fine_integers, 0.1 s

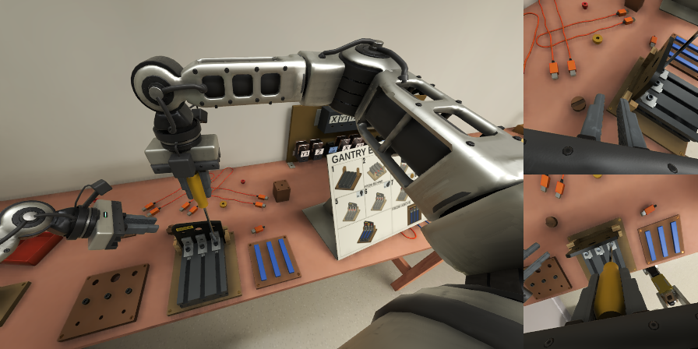R 412 -19 270, 0 0 -100, -29 -96 0, 25. L 488 126 131, 15 -70 -70, -98 -20 -1, 18. Base. Camera 118 -35 539, 70 -31 -64, -41 -91 0
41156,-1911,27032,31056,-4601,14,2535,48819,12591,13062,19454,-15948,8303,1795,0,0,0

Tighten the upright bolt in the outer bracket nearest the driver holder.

41073,-1873,27032,31214,3597,-108,1548,48807,12585,13064,19451,-15947,8303,1795,-1,0,5
